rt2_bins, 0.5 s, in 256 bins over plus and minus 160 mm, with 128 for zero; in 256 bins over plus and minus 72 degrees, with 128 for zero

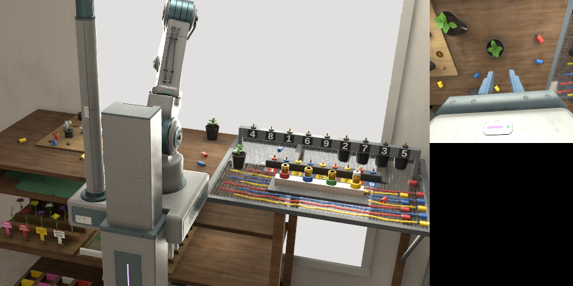R 503 138 158, -1 -1 -100, 2 -100 1, 34. Base. Camera -1424 -541 962, 89 22 -40, 25 -97 3

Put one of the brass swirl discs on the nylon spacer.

0 142 224 126 128 128 128 177 128 128 128
